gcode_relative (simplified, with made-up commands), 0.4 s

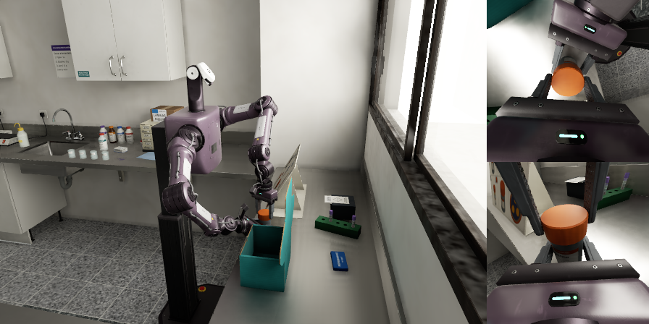R 388 -109 41, 65 70 -29, 73 -68 0, 54. L 385 -112 98, 0 0 -100, -88 47 0, 61. Base. Camera 637 -1452 837, -23 91 -34, 97 24 -3

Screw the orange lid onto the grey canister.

T1 G91 G1 X0.0 Y0.0 Z0.0 A0.0 B0.0 C0.0 S44.1
T2 G91 G1 X0.6 Y-0.3 Z-0.5 A-0.1 B0.0 C-45.4 S51.8
